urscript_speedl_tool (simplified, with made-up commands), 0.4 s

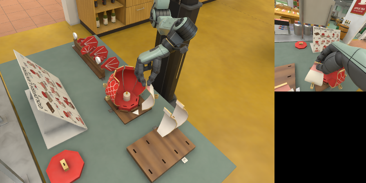R 72 567 587, -6 94 -35, -100 -4 7, 0, tips 19 46 148, 31 64 150, 8 66 150, -14 51 68. Base. Camera 1584, 4 73 68, 100 -6 0

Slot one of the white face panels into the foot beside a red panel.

speedl(in_tool([-0.171, 0.029, -0.034, -0.06, -0.01, 0.17]), a=5)
rq_move(254)
set_thumb([0.000, 0.000, 0.000])
set_index([0.000, 0.000, 0.000])
set_middle([0.000, 0.000, 0.000])
set_ring([0.000, 0.000, 0.000])
set_base([0.000, 0.000, 0.000])
